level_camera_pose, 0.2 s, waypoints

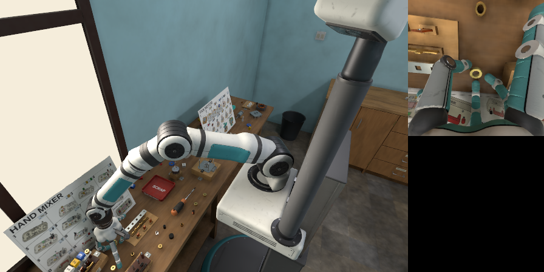R -375 943 481, 0 100 0, -98 0 -21, 38, tips 0 -27 146, 112 -37 130, 16 22 146, -16 22 147, -113 -37 129. Base. Camera 958, 1 60 80, 100 -2 0
R406736370500600500402500479038t500500500i500500500m500500500r500500500l500500500 B500500500

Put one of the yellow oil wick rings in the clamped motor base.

R406736370500600500402500479036t500502500m499499500r501498500
